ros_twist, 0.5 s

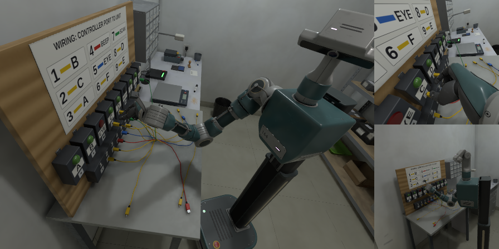R 619 -306 1050, 73 -30 -62, -38 -93 0, 11, tips 15 29 124, 15 65 125, 6 44 74, -9 40 66, -21 39 60. Base. Camera 610 337 1562, -32 -69 -65, -94 30 15

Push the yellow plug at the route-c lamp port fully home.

twist: {linear: {x: 0.002, y: 0.003, z: -0.026}, angular: {x: 0.00, y: 0.00, z: 0.00}}
gripper: {position: 0.010}
thumb: {thumb_x: 0.000, thumb_y: 0.000, thumb_z: 0.000}
index: {index_x: 0.000, index_y: 0.000, index_z: 0.000}
middle: {middle_x: 0.000, middle_y: 0.000, middle_z: 0.000}
ring: {ring_x: 0.000, ring_y: 0.000, ring_z: 0.000}
little: {little_x: 0.000, little_y: 0.000, little_z: 0.000}
cmd_vel: {linear: {x: 0.000, y: 0.000}, angular: {z: 0.000}}
